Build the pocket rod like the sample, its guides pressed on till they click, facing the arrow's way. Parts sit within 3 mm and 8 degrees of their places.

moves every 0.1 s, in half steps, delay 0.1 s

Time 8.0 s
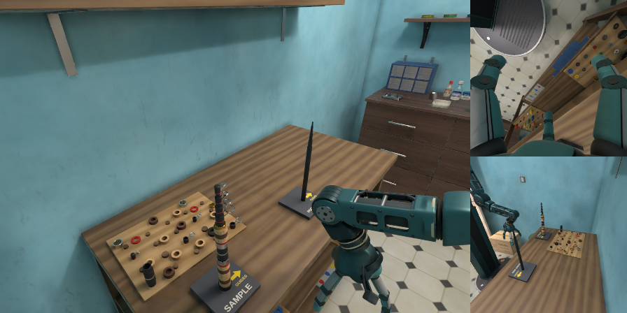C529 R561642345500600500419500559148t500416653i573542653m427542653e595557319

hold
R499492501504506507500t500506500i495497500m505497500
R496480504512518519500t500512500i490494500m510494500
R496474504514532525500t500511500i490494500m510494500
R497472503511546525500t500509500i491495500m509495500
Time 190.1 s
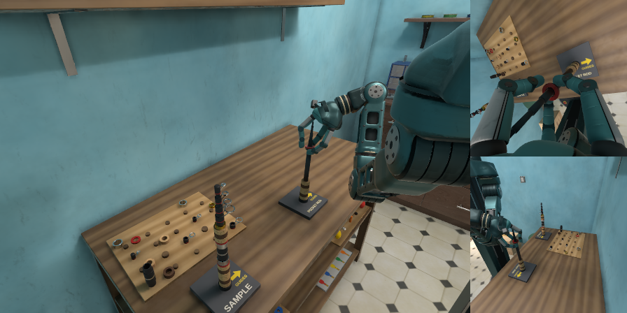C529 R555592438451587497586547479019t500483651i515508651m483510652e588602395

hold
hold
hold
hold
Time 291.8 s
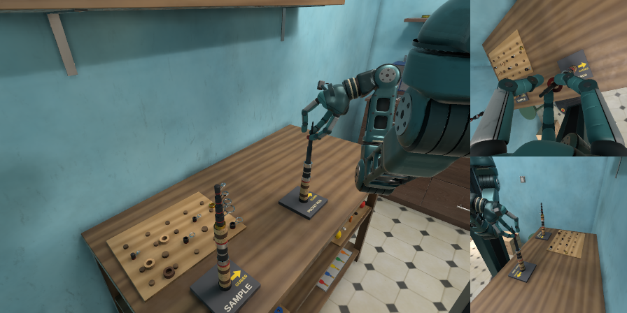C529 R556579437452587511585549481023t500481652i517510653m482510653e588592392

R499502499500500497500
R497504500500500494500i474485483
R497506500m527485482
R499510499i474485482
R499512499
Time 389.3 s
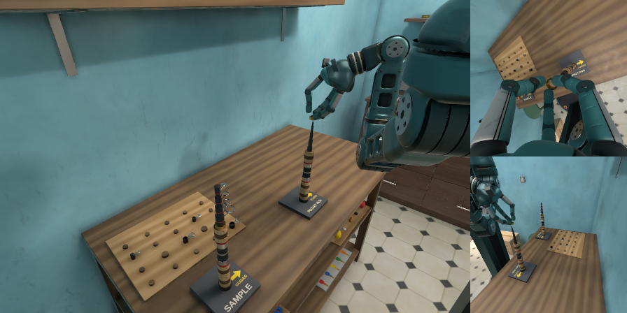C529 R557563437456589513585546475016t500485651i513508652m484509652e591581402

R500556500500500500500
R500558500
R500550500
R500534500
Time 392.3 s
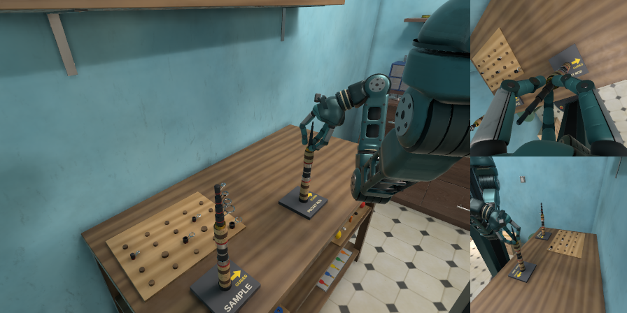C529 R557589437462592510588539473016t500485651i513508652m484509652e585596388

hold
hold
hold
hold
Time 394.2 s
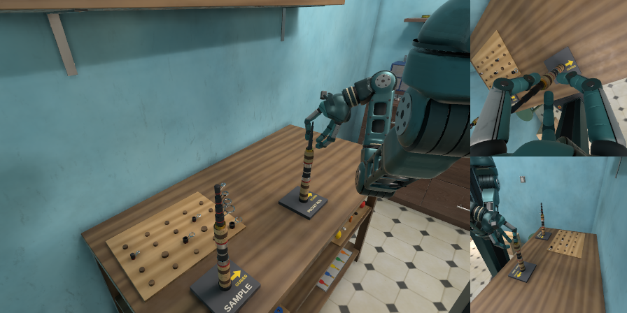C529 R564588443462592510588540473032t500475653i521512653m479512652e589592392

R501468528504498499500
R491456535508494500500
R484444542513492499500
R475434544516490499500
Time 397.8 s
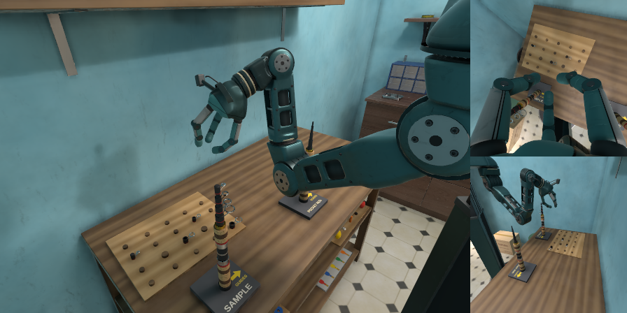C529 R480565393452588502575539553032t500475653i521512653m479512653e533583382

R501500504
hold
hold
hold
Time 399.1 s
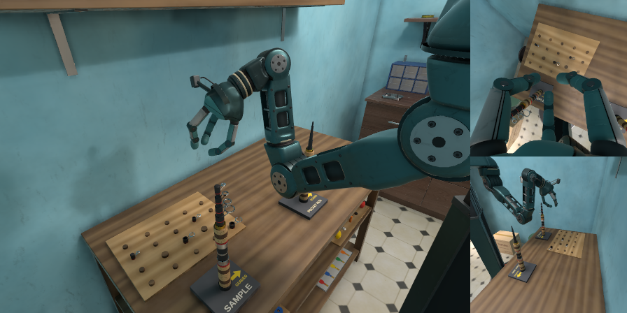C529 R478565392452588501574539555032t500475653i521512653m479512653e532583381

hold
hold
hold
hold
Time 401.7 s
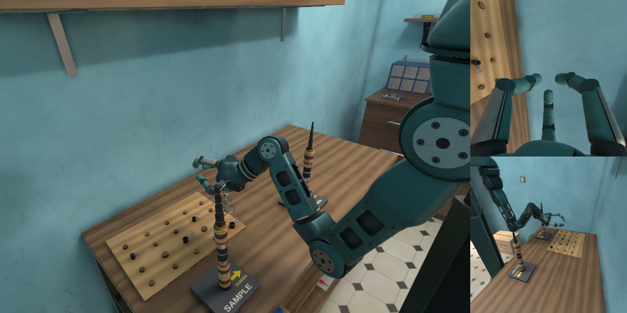C529 R471597412418521554508412546027t500478653i519511653m482511652e551610347

R511530507550466472500
R514530501548466471500
R517528499547466469500
R516524497547466469500
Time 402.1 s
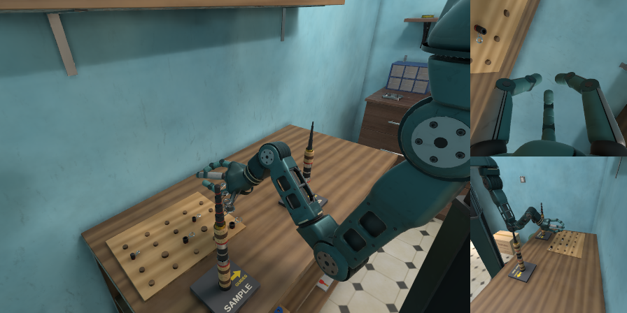C529 R473603413411521541483402514027t500478653i519511653m482511652e553611346

R517522496546464468500
R519522495545464466500
R517520496545464466500
R516520494542462466500
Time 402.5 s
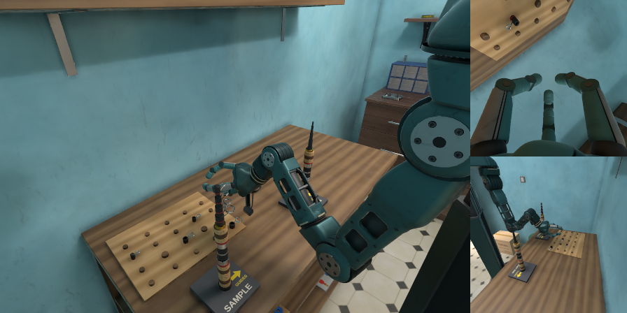C529 R477609412409531526462411473027t500478653i519511653m482511652e554611346

R516520492540462464500
R516518492539462463500
R516518492539462463500
R515518493538460461500
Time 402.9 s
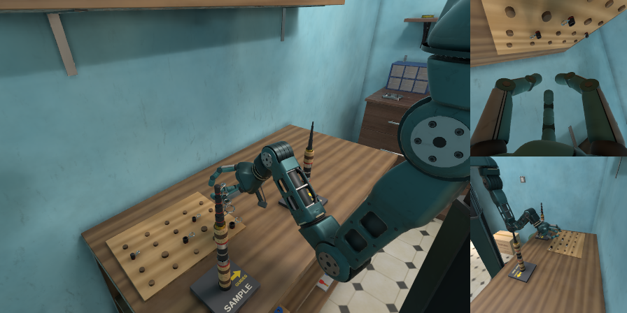C529 R481614410414550512455437437027t500478653i519511653m482511652e553611346

R514518491534460459500
R512518490534460459500
R512518490533460458500
R512518493530460457500
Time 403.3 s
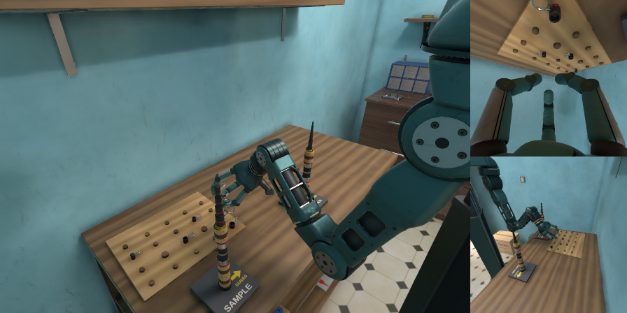C529 R485619408432574504466474409027t500478653i519511653m482511652e551610347

R511518494529460456500
R511520494526460456500
R511522491524460454500
R511526491522458454500
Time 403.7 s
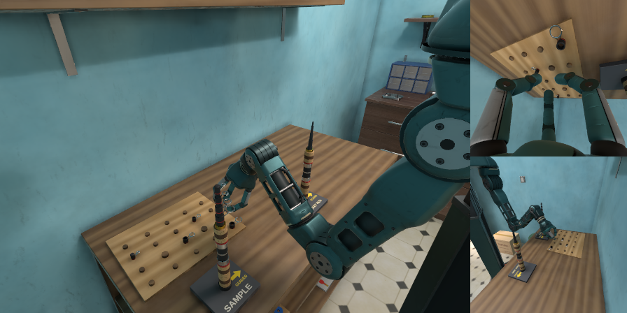C529 R488623407455589504488499401027t500478653i519511653m482511652e548609347

R511532494518460452500
R511538494512464451500
R509538498504476463500
R506532501498488478500
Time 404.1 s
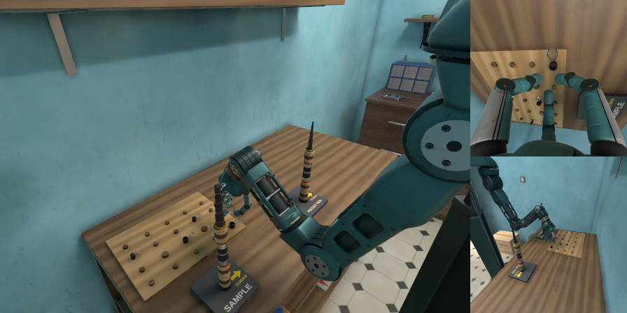C529 R491630405488599508520510403027t500478653i519511653m481511652e544609346

R503518500498494488500
hold
hold
hold
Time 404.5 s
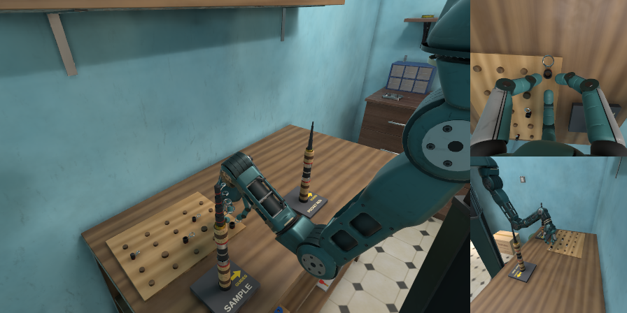C529 R492635406499600507527507404027t500478653i519511653m481511652e543608346

hold
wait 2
R500514503498504501500
R498530504498506501500
R498536504500506500500
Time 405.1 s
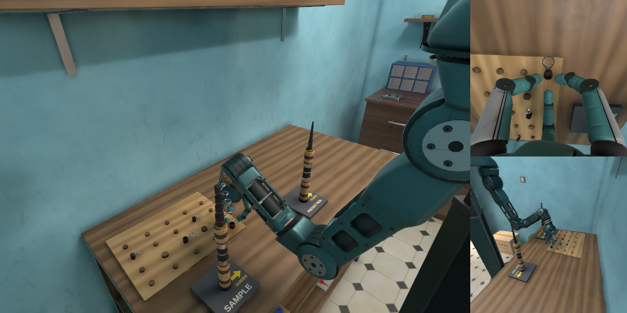C529 R492637406498600506525507403027t500478653i519511653m481511652e543608346

R498536504500504500500
R498530501
R500522500
hold
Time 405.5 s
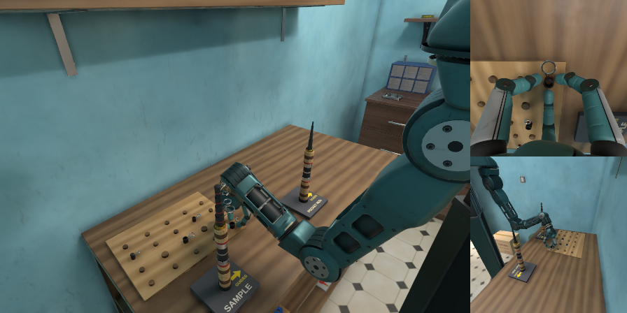C529 R492644407498600506523506403027t500478653i519511653m481511652e544609345

R501502502
hold
R500500500
Rt500503500i497498500m502499500
Rt500505500i495497500m504498500
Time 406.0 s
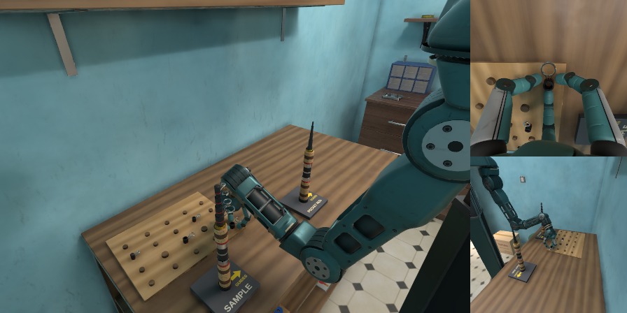C529 R492644407498600506523506403027t500478653i519511653m482511652e544609345

R500500500t500506500
Rt500505500i495497500m504497500
Rt500505500i495497500m504497500
Rt500503498i496498498m503498498
Rt500507496i491495494m509495494
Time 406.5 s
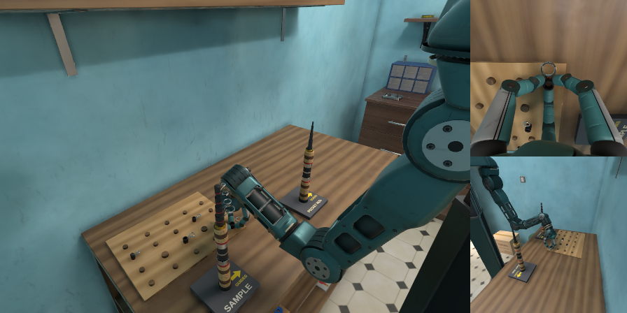C529 R492644407498600506523507403017t500484653i514508653m485509653e544609345

Rt500512493i485491490m515491490
Rt500513493i484491490m516491490
Rt500512494m516491491
hold
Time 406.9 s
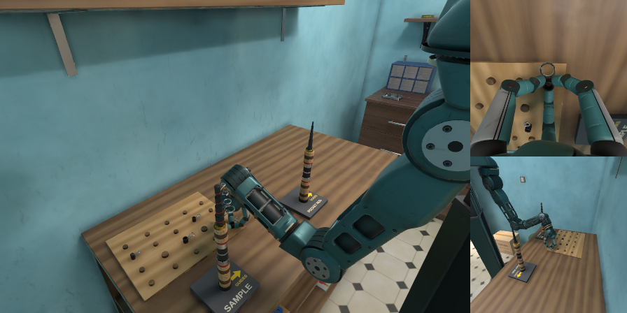C529 R492645407498600506523506403014t500485652i513507652m486508652e544609345

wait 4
R500496500
R500492500
R500482500
R500474500
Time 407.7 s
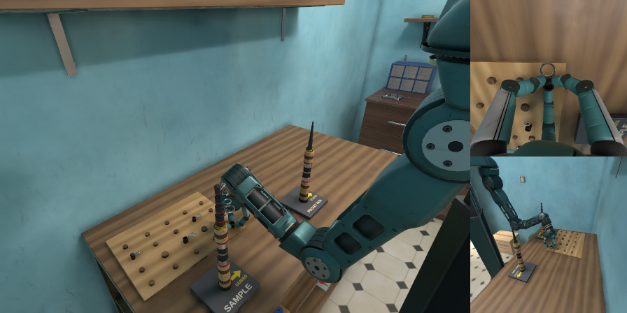C529 R492644407498600506523507403014t500485652i513507652m486508652e544609345

R500474500
R500478500
R500486500
hold
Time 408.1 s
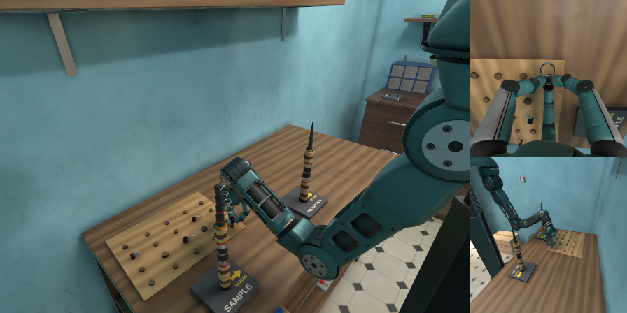C529 R492639407498600506523507403014t500485652i513507652m486508652e543608346

hold
hold
R504490499
R508480501
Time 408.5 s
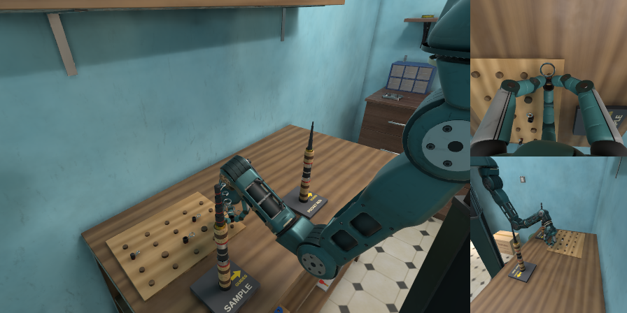C529 R492637407498600506523506403014t500485652i513507652m486508652e543608346

R508468501
R508458501
R506446501497500500500
R506436501
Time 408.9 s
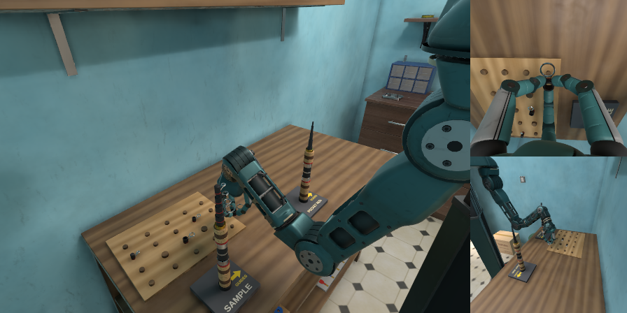C529 R494630407498600506523507403014t500485652i513507652m486508652e542607348

R507428502
R507424502497502500500
R506430501
R503440500497500500500
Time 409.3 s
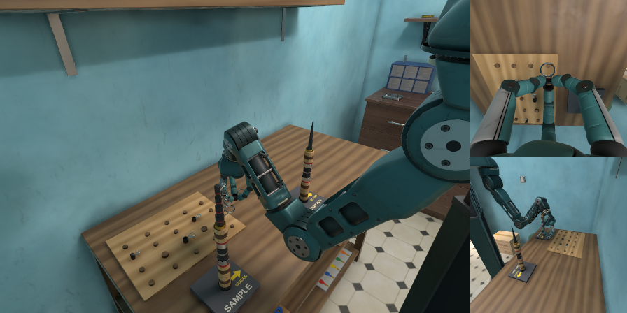C529 R495614407498600504522505403014t500485652i513507652m486508652e537603354

R503454500
R503466500
R503482500i484492491
Ri484492491
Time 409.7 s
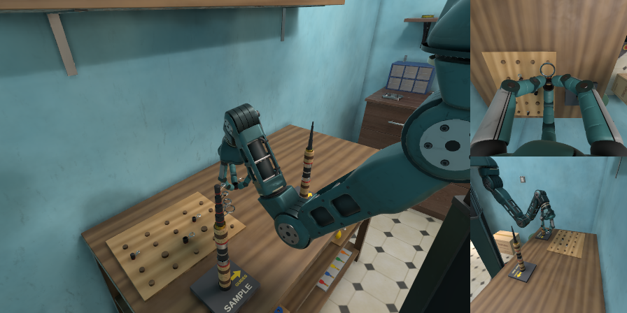C529 R496605407498600504522504403014t500485652i513507652m486508652e532599359

Ri484492491
Ri484492491
Ri484492491
Ri484492491 B494500500
Ri484492491 B485500500
Ri484493491 B474500500
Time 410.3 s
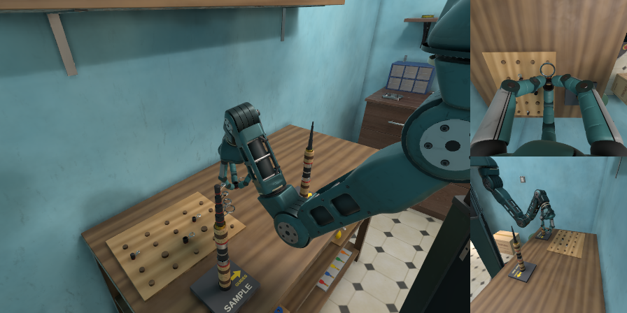C529 R496605407498600504522504403014t500485652i513507652m486508652e532599359

Ri484493491 B463500500
Ri484493491 B454500500
Ri484493491 B447500500
Ri484493491 B441500500
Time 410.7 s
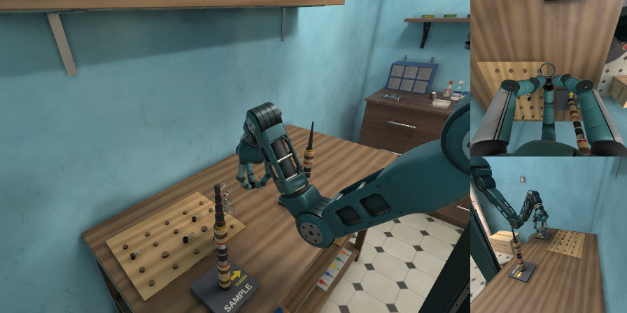C529 R512605407498600504522504403014t500485652i513507652m486508652e547599359

R500500500i484493491 B436500500
Ri484493491 B434500500
Ri484493491 B433500500
Ri484493491 B434500500
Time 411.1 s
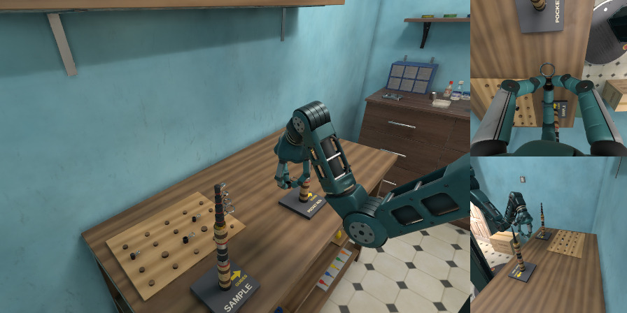C529 R543605406498600504522504403014t500485652i513507652m486508652e582599358

Ri484493491 B437500500
Ri483493491 B442500500
Ri483493491 B448500500
Ri483493491 B455500500
